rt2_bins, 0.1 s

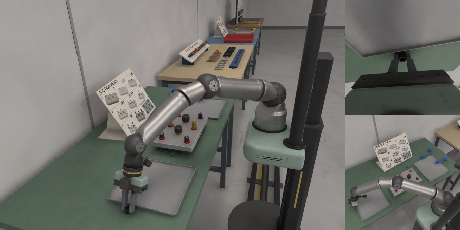R 473 644 20, 4 38 -93, -99 11 0, 21. Base. Camera 60 1218 700, 33 -84 -44, -94 -35 -5

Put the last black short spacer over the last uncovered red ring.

0 128 128 130 128 128 128 254 128 128 128
